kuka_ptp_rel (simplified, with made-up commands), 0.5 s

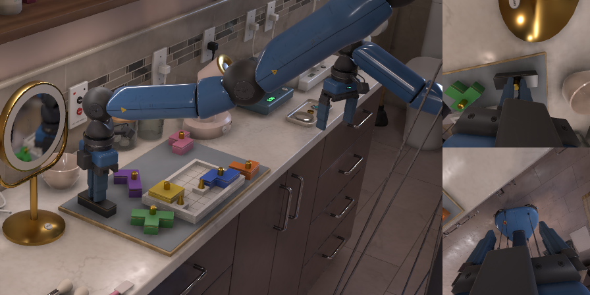R joints -28 1 113 0 -114 28, 387 -52 992, 0 0 -100, 0 -100 0, 94. L joints 47 40 40 0 -80 43, 469 631 913, 0 0 -100, 100 0 0, 14. Torso joints 816. Base. Camera -807 1382 1783, 68 -59 -44, -61 -78 10

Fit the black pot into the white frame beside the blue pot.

R: PTP_REL {A1 0.06, A2 -0.04, A3 0.06, A4 0.02, A5 -0.01, A6 -0.05}
L: PTP_REL {A1 -1.15, A2 -8.23, A3 25.93, A4 0.00, A5 -17.54, A6 -7.70}
L: GRIP(0.0)
